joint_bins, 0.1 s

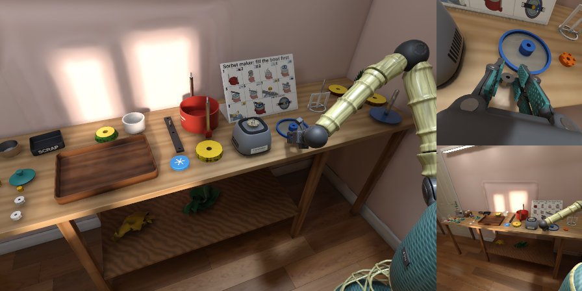R joints 156 44 24 130 -102 -90 -48, 611 -430 51, 28 -73 -63, -93 -36 0, 29. Torso joints 401. Base. Camera 686 601 816, 20 -74 -65, -96 -28 2

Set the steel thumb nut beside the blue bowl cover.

123 121 126 131 119 121 138 36 127 128 128 128
